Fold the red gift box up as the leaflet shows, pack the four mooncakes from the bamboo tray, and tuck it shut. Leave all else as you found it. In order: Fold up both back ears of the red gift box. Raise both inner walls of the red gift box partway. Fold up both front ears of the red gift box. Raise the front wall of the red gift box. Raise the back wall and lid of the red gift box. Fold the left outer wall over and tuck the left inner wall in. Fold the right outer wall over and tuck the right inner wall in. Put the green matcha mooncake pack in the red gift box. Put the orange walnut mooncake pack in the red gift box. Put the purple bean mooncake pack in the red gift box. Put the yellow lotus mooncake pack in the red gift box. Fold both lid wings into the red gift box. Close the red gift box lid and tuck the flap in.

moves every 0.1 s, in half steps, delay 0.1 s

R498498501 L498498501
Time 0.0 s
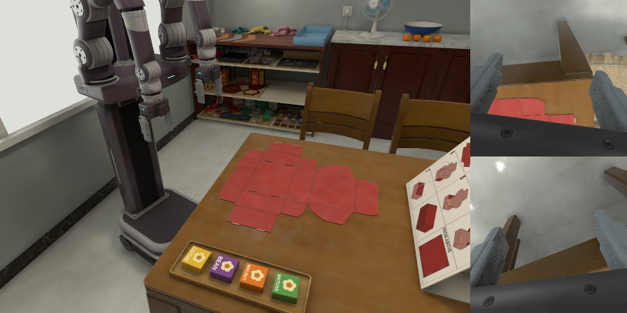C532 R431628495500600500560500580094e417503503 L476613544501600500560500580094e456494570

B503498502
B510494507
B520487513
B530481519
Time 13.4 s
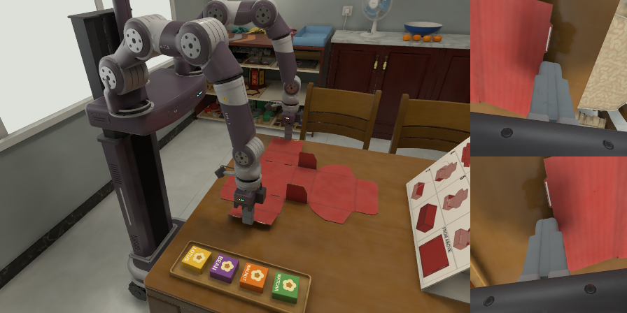C532 R509653408500600498536501593000e484533423 L555653530500600501536499593000e527533534

R505472524 L489470478
R505480522 L490480480
R501492513 L494492490
R490520485 L505520517
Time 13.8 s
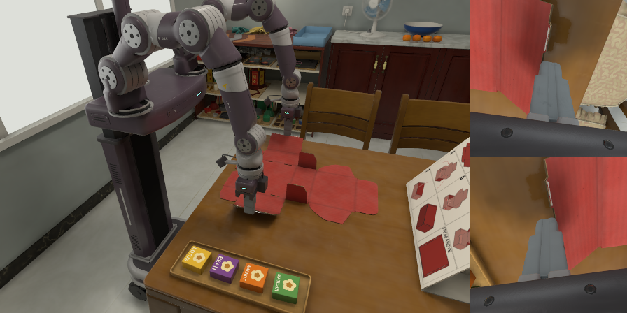C532 R510648411500600499536501593000e483528427 L554647526500600501536499593000e524527532

R482546460 L515546543
R484552465 L512552536
R493544488 L503544514
R498526505 L495526498
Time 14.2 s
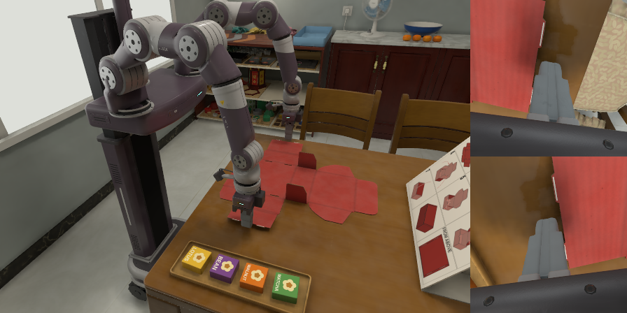C532 R508657405500600500536500593000e483535421 L556656532499600500536500593000e528534536

R501508513 L492506490
R502500510 L492482486
L493466483
L489456478
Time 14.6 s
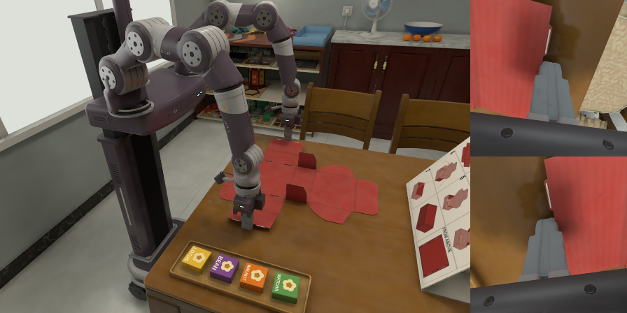C532 R508659407500600499536501593000e484537422 L555656530500600500536500593000e528536535

L486454471
L482458460
L478464451
L474478441
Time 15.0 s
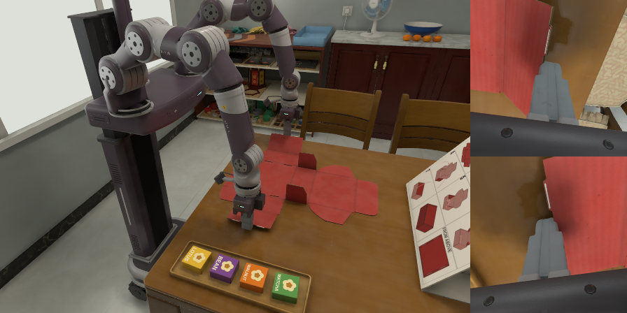C532 R508659407500600499536501593000e485538422 L552646522501600501536499593000e522526529

L472496436
L475508437
L477518449
L491530484
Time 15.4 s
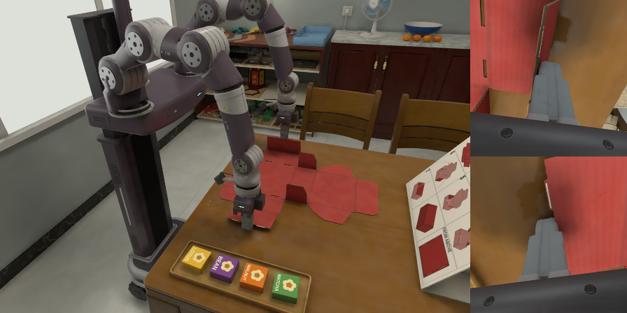C532 R508659407500600499536501593000e485538422 L548646510500600501536499593000e520526522

R499494503 L505538522
R502480510 L513542538
R504466516 L512540536
R507456523 L507526523
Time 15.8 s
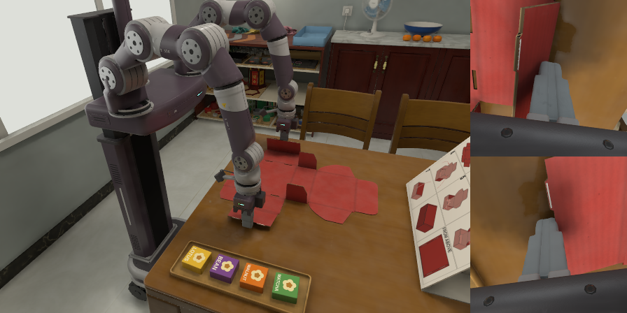C532 R509657408500600499536500593000e484536422 L549654514500600500536500593000e523532522

R509454529
R513456538
R515464548
R519478559
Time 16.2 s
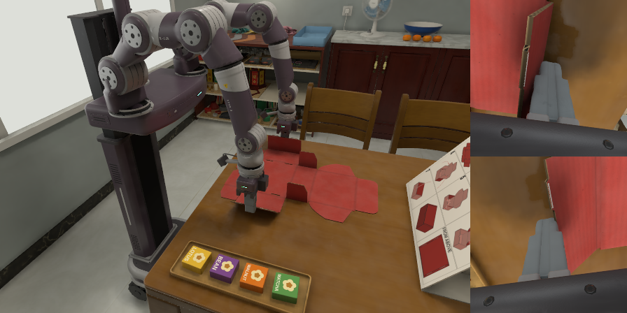C532 R511647414500600499536501593000e484528428 L550657516500600500536500593000e524535524

R522492565
R521506563
R519516553
R510512530
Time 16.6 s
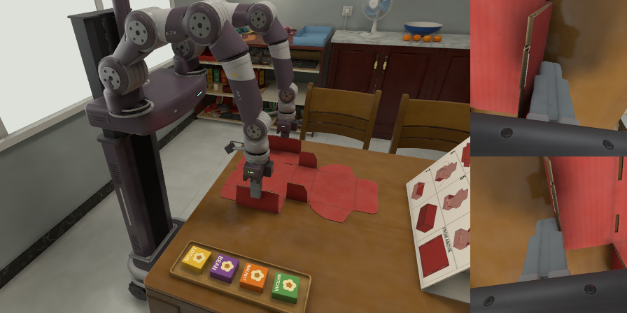C532 R516646427500600499536501593000e487526436 L550657516500600500536500593000e524535524

R502504510
hold
R498500501
R497498497 L499498503
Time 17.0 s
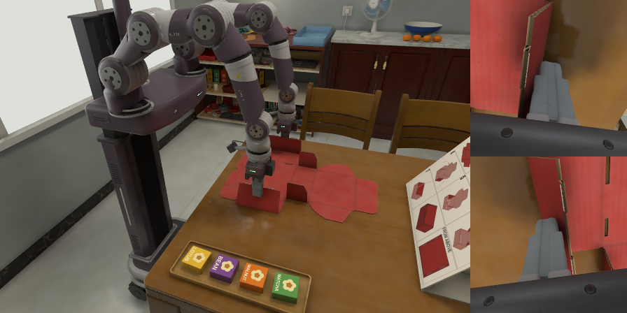C532 R517648429500600500536500593000e488527439 L550657516500600500536500593000e524535524

R489494478 L503494514
R481490458 L509490529
R477496442 L514488540
R472504436 L512486547
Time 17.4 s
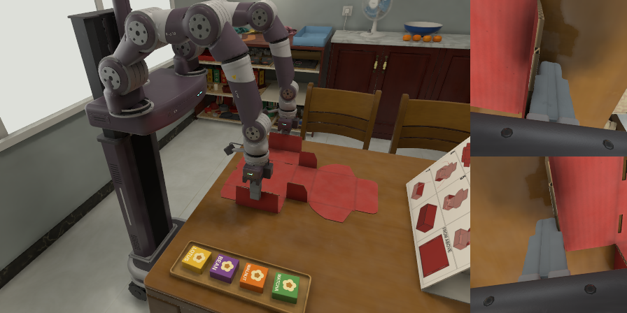C532 R514647423500600500536500593000e486526436 L551655520500600500536500593000e525534526

R460512443 L492486549
R445514460 L464488549
R427512491 L436492545
R416508521 L420494537
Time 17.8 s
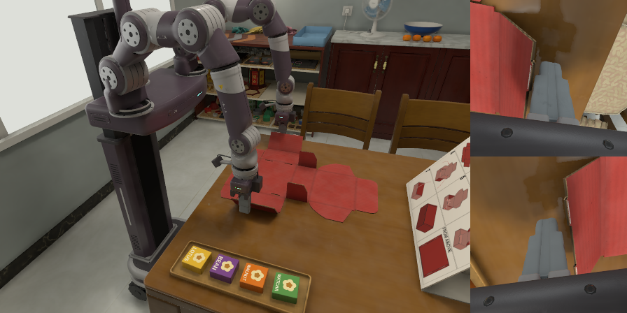C532 R505649413500600500536500593000e482527426 L547653530500600500536500593000e525531533

R412506538500498500500 L412494529502502499500
R421506545 L417496514502504499500
R456512561 L435502477501500502500
R495516573501502502500 L456506444501496502500
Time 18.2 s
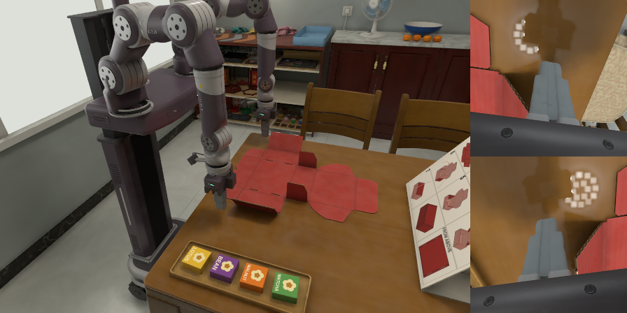C532 R488651421500600500535500594000e478525426 L530653534501600500537500593000e521526536

R515516565 L475506439
R520510550 L484504450
R516504528 L491500473
L498498490
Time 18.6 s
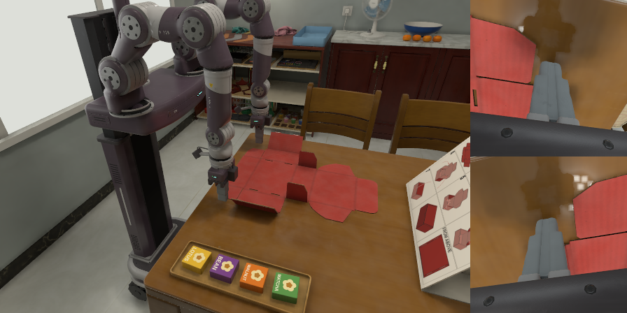C532 R491655434500600500536500593000e483528436 L524654522500600500536500593000e518527525

Le523500493
L500498500
Le525496492
R498498501
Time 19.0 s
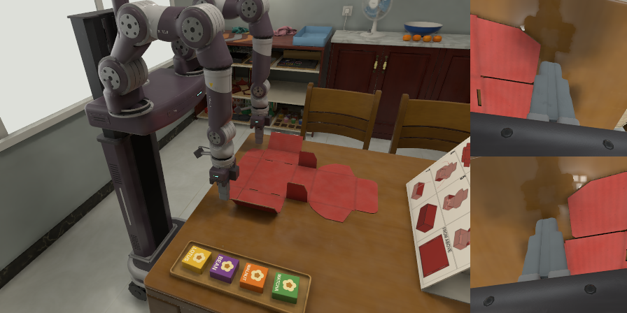C532 R491655434500600500536500593000e482528437 L524654522500600500536500593000e517527524

hold
R499500503 L500500500
R504516509 L501516502
R509532516 L503532501
R506530515 L503532501e519530494
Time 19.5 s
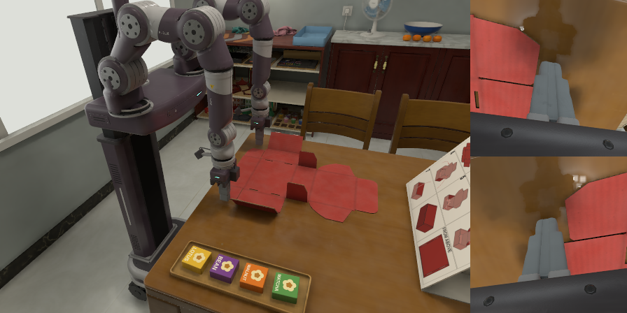C532 R492658436500600500536500593000e484532439 L525658522500600500536500593000e519531524

R504520509499500498500 L499520498e518520491
R501510508 L493508494
R502504510 L492504490
R502502510 L494502491
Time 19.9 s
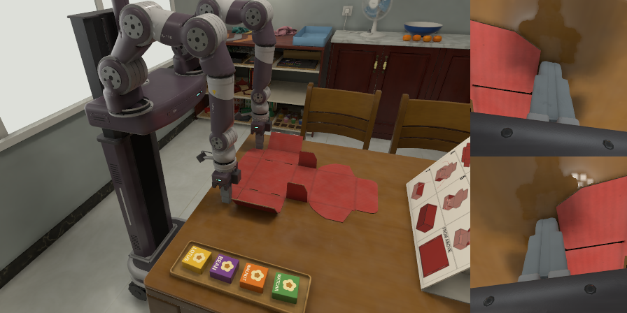C532 R493660437501600500536500593000e484534440 L525660521500600500536500593000e521533522

R503498507 L497496493
R505486507 L497484493
R506470509 L497468493
R508456514 L492458486
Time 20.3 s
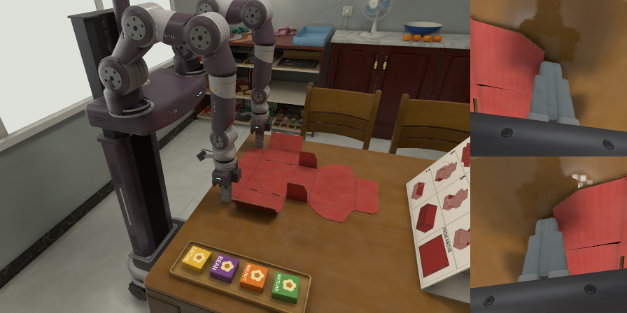C532 R493659438500600499536500593000e485533441 L525658520500600500536500593000e520532521

R509454516 L491456484
R501478497 L499480503
R495508476 L510510524e520510518
R497526477 L510530524e527530513
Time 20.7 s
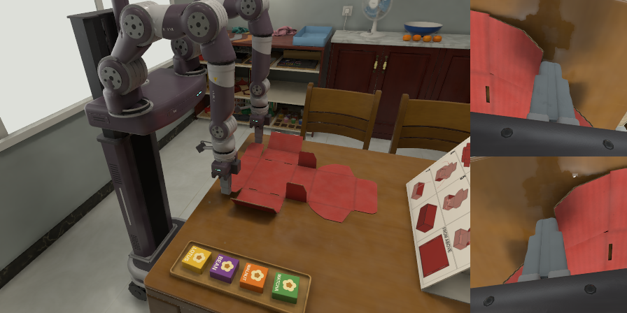C532 R492654437500600500536500593000e484527440 L525653521500600500536500593000e519527523

R499534492 L501536508
R500524506 L496524495
R503508512 L493506488
R500500511 L490488487
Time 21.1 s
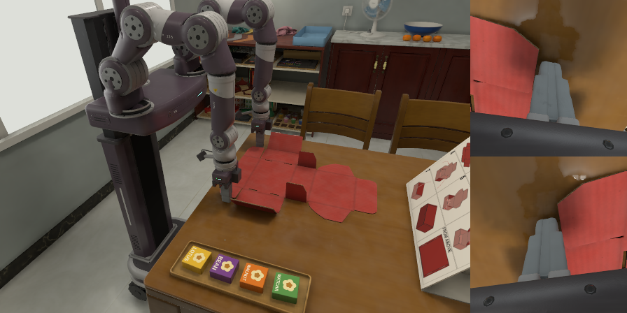C532 R493659437500600500536500593000e484532440 L525658521500600500536500593000e521532522

R500498504 L492472486
L492462480501500502500
L489458472502500506500
L486462465503500507500
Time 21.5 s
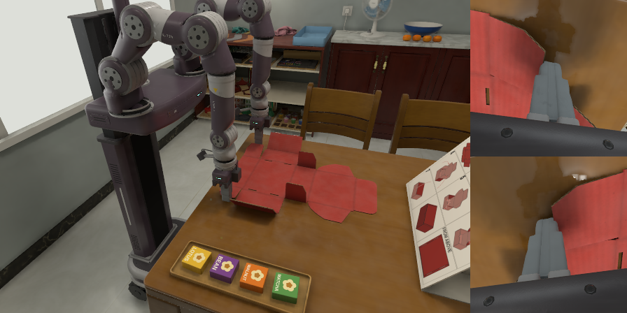C532 R493659438500600500536500593000e484533441 L523652518499600501536500593000e518527520

L483468457505500507500
L480480445504498505500
L477492442504498505500
L478504444
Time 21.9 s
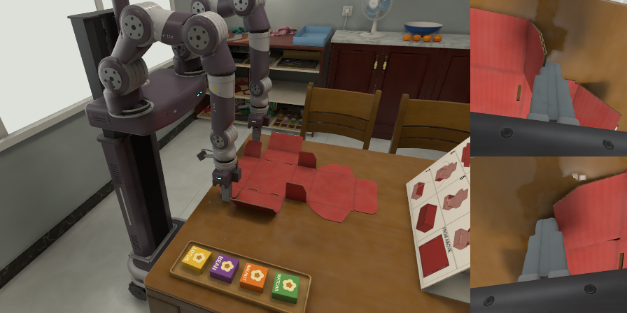C532 R493659438500600500536500593000e484533441 L520647508494600505536498593000e512521514

L479518448
L482532460500500500500
R499496503 L486542471
R500486506 L491544484
